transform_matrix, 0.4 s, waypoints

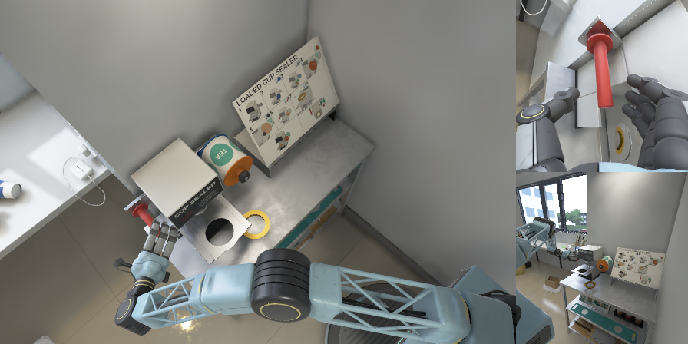R 862 485 195, 72 -53 -44, -8 -70 71, 81, tips 0 -52 175, 30 50 178, 0 52 178, -30 51 178. Base. Camera 358 380 1281, 38 -24 -89, -65 -76 -7
matrix: 0.687 -0.083 0.722 0.862 0.472 -0.704 -0.530 0.485 0.552 0.705 -0.445 0.195; gripper: 0.081; thumb: 0.000 -0.052 0.175; index: 0.030 0.050 0.178; middle: 0.000 0.052 0.178; ring: -0.030 0.051 0.178
base: 0.000 0.000 0.000

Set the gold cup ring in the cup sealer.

matrix: 0.662 -0.036 0.749 0.781 0.479 -0.747 -0.460 0.479 0.576 0.663 -0.477 0.205; gripper: 0.117; thumb: 0.000 -0.072 0.176; index: 0.030 0.069 0.178; middle: 0.000 0.071 0.178; ring: -0.030 0.074 0.177
base: 0.000 0.000 -0.001
